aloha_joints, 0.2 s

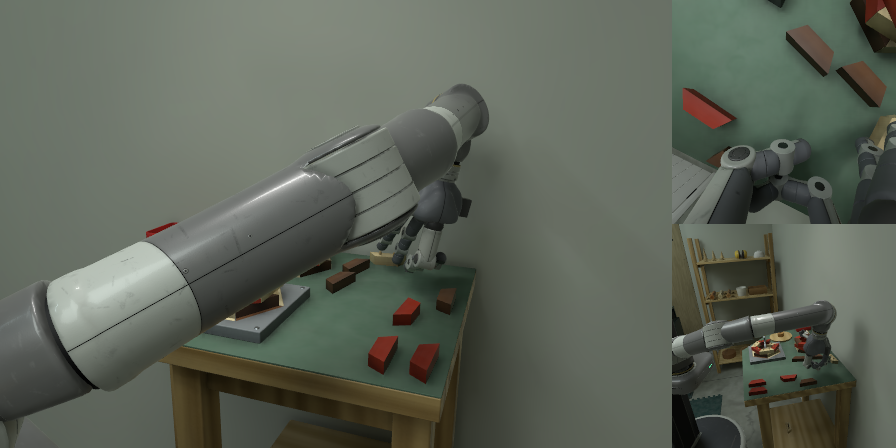R joints 32 65 76 51 -95 125 -70, 724 -31 27, -15 15 -98, 71 71 0, 63, tips 0 19 154, 30 126 155, 0 106 171, -30 -25 119. Torso joints 588. Camera -18 -446 336, 76 60 -25, 62 -78 1
[0.552, 1.143, 1.318, 0.889, -1.664, 2.189, -1.229, 0.42, 0.000, 0.019, 0.154, 0.030, 0.126, 0.155, 0.000, 0.106, 0.171, -0.030, -0.025, 0.119, 0.588]

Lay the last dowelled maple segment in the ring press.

[0.550, 1.138, 1.313, 0.883, -1.664, 2.195, -1.236, 0.42, 0.000, 0.018, 0.154, 0.030, 0.127, 0.156, 0.000, 0.106, 0.171, -0.030, -0.025, 0.119, 0.588]
